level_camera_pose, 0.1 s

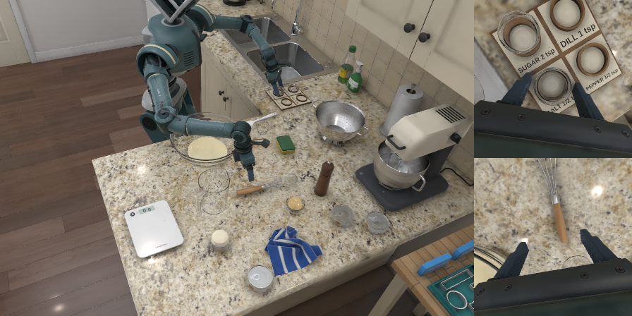R 99 1117 1061, 17 98 5, 30 0 -95, 90. L 290 1204 1743, 37 92 -12, -31 0 -95, 70. Base. Camera 1240, 4 70 71, 100 -5 0
R525779515517598505530500405090 L573801686537592488469500405070 B500500500

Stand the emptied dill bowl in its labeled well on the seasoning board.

L573795685537592488468500405070
